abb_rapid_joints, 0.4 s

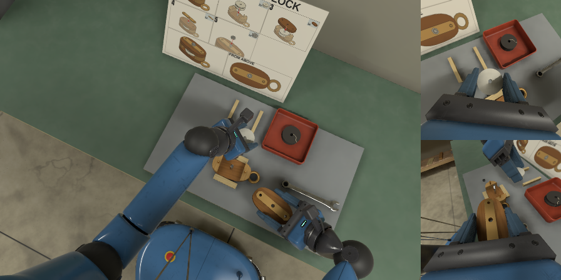R joints 6 -13 100 54 -81 93, 393 -68 119, 21 78 -59, 97 -26 0, 62. L joints -12 0 90 17 -56 150, 536 62 92, 49 -36 -79, -60 -80 -1, 53. Torso joints 845. Base. Camera 279 55 950, 23 10 -97, 44 -90 1
T_ROB_R: MoveAbsJ [5.5,-13.2,99.8,53.7,-80.5,92.7], vmax, fine, tool0;
T_ROB_R: g_MoveTo 61.7;
T_ROB_L: MoveAbsJ [-12.0,-0.1,90.1,17.3,-56.4,149.9], vmax, fine, tool0;
T_ROB_L: g_MoveTo 52.7;
Set_torso [845.0];
Set_base [0.0,0.0,0.0];

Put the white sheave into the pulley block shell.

T_ROB_R: g_MoveTo 51.8;
T_ROB_L: MoveAbsJ [-6.1,-3.1,97.2,31.9,-75.8,117.9], vmax, fine, tool0;
T_ROB_L: g_MoveTo 42.8;
Set_base [0.0,0.1,0.0];
